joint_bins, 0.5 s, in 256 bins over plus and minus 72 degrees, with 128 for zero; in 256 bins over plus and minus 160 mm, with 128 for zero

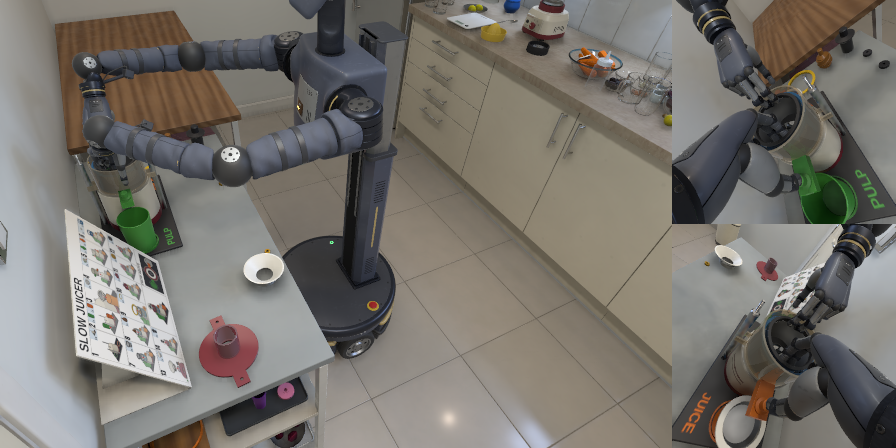R joints 80 35 -67 55 107 -84 -66, 646 -222 971, 1 0 -100, 11 99 1, 55, tips 15 12 125, 24 81 125, 6 82 125, -10 40 66, -21 39 59. L joints 83 4 -71 47 98 -71 -45, 644 -64 971, 1 -1 -100, -13 99 -1, 54, tips 15 -12 125, 24 -81 125, 6 -82 125, -10 -40 66, -21 -39 59. Torso joints 658. Base. Camera 560 1033 1718, -34 -63 -69, -90 44 4

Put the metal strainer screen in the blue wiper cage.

128 128 128 130 128 129 130 95 128 128 128 128 128 128 127 128 128 128 128 128 128 128 128 128 126 128 126 127 128 128 94 128 128 128 128 128 128 128 127 128 128 128 128 128 128 128 128 128 128 128
